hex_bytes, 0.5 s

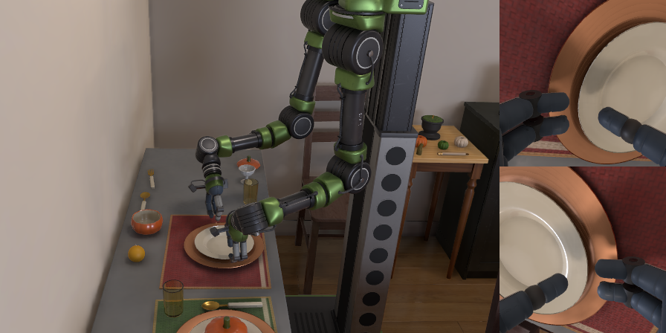R -74 954 1552, 9 96 -28, -30 29 91, 24, tips 0 -22 130, 12 19 130, -12 20 130. L -15 954 1365, -12 96 25, -32 -28 90, 25, tips 0 22 130, 12 -20 130, -12 -19 130. Base. Camera 1768, 2 44 90, 100 -4 0

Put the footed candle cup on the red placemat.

7FE7E978E800800800CC0800800800800800800800800800A78668555956B9258FCB2800800800800800800800800800800800800
